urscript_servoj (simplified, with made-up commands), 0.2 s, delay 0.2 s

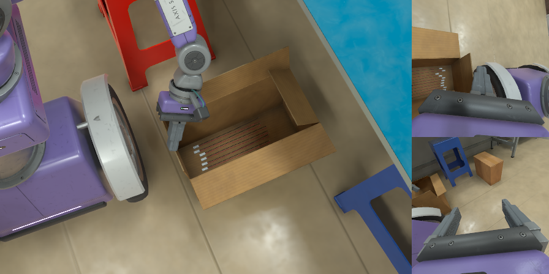R joints 31 71 1 116 100 42 -26, 384 -67 519, 37 79 -50, 91 -40 4, 94. L joints 126 89 44 95 137 -32 -82, 129 375 374, 50 -46 -74, -22 -89 41, 0. Torso joints 20. Camera 514 405 1436, -33 4 -94, 33 94 -7
right: servoj([0.5445, 1.2395, 0.0226, 2.0303, 1.7528, 0.7345, -0.4549])
right: rq_move(0)
left: servoj([2.2010, 1.5453, 0.7622, 1.6583, 2.3883, -0.5598, -1.4340])
left: rq_move(255)
set_torso([0.020])

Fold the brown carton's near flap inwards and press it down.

right: servoj([0.5446, 1.2406, 0.0225, 2.0292, 1.7527, 0.7346, -0.4549])
left: servoj([2.1973, 1.5821, 0.7683, 1.6331, 2.3886, -0.6202, -1.4410])
left: rq_move(254)
